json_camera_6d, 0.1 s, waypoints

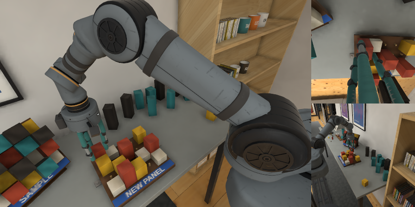R -216 168 590, 5 81 58, 12 -59 80, 51. Base. Camera 557, -5 -82 -57
{"arm": {"position": [-0.216, 0.168, 0.590], "rotation": [-0.992, -0.034, 0.124, 0.120, -0.585, 0.802], "gripper": 0.051}, "base": [0.000, 0.000, 0.000]}

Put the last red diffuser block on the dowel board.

{"arm": {"position": [-0.216, 0.169, 0.591], "rotation": [-0.992, -0.032, 0.124, 0.120, -0.586, 0.802], "gripper": 0.072}, "base": [0.000, 0.000, 0.000]}
